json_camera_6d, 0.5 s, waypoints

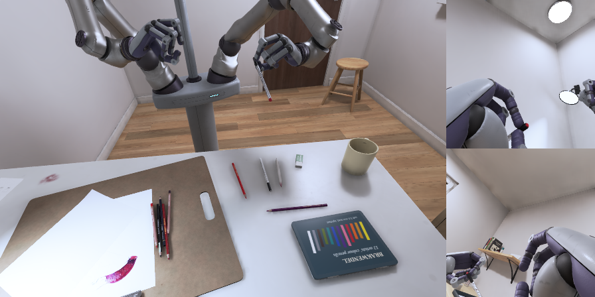R -106 -262 578, 87 49 -1, 29 -53 -80, 0, tips 17 35 113, 24 67 114, 5 37 98, -11 30 88. L 81 -228 583, -84 54 0, 12 19 97, 0, tips 17 -41 113, 24 -58 115, 6 -32 80, -11 -28 71. Camera 542, -9 -76 -64
{"right": {"position": [-0.106, -0.262, 0.578], "rotation": [0.397, -0.689, 0.606, 0.290, -0.532, -0.796], "gripper": 0.000, "thumb": [0.017, 0.035, 0.113], "index": [0.024, 0.067, 0.114], "middle": [0.005, 0.037, 0.098], "ring": [-0.011, 0.030, 0.088]}, "left": {"position": [0.081, -0.228, 0.583], "rotation": [-0.524, -0.821, 0.228, 0.121, 0.193, 0.974], "gripper": 0.000, "thumb": [0.017, -0.041, 0.113], "index": [0.024, -0.058, 0.115], "middle": [0.006, -0.032, 0.080], "ring": [-0.011, -0.028, 0.071]}}

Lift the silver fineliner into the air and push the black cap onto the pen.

{"right": {"position": [-0.140, -0.260, 0.577], "rotation": [0.433, -0.679, 0.593, 0.286, -0.520, -0.805], "gripper": 0.001, "thumb": [0.017, 0.035, 0.112], "index": [0.025, 0.067, 0.114], "middle": [0.005, 0.036, 0.098], "ring": [-0.011, 0.031, 0.088]}, "left": {"position": [0.148, -0.209, 0.561], "rotation": [-0.609, -0.784, -0.119, -0.163, -0.023, 0.986], "gripper": 0.000, "thumb": [0.018, -0.046, 0.110], "index": [0.024, -0.054, 0.112], "middle": [0.005, -0.032, 0.079], "ring": [-0.011, -0.028, 0.071]}}
